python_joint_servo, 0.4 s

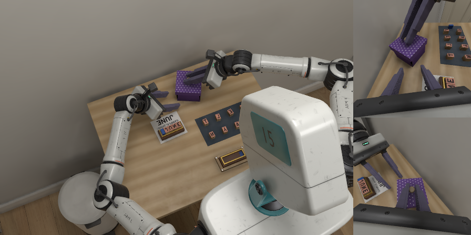R joints 80 42 -89 93 -104 42 10, 619 -94 93, 49 48 -73, 69 -72 -1, 19. L joints 59 21 -59 67 -92 62 -49, 598 -5 35, 15 -69 -71, -98 -21 0, 57. Torso joints 328. Base. Camera -31 285 1283, 40 -20 -90, -47 -88 -1
right.servo_j([1.402, 0.740, -1.557, 1.622, -1.817, 0.732, 0.182])
right.gripper.move(0.019)
left.servo_j([1.026, 0.367, -1.021, 1.161, -1.601, 1.080, -0.857])
left.gripper.move(0.057)
torso.move(0.328)
base.move(0.000, 0.000, 0.000)

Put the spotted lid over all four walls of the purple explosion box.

right.servo_j([1.388, 0.743, -1.561, 1.617, -1.824, 0.718, 0.176])
right.gripper.move(0.015)
left.servo_j([1.027, 0.366, -1.021, 1.160, -1.600, 1.080, -0.857])
